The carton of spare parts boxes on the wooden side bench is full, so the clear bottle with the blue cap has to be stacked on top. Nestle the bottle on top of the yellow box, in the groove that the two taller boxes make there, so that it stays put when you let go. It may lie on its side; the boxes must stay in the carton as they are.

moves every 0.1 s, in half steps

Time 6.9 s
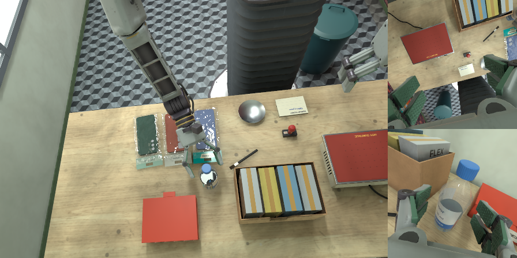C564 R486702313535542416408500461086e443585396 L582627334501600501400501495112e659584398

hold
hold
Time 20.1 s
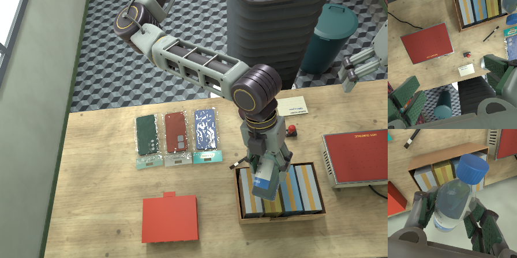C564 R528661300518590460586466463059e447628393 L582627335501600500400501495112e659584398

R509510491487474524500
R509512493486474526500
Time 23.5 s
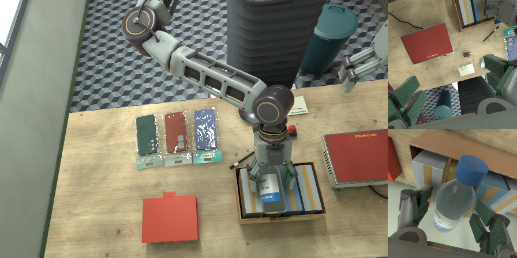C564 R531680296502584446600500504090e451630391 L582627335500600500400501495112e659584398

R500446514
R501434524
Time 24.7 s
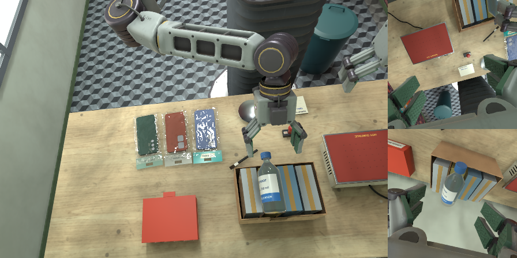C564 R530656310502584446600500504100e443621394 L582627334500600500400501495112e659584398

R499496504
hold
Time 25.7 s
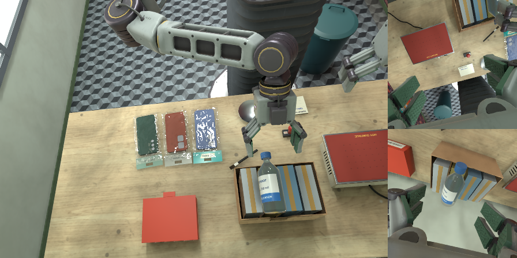C564 R530655311502584446600500504100e443621394 L582627335500600500400501495112e659584398

hold
hold
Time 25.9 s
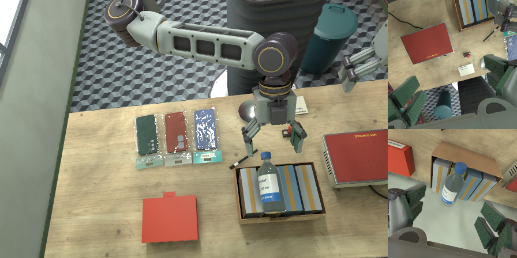C564 R530655311502584446600500504100e443621394 L582627335500600500400501495112e659584398

done
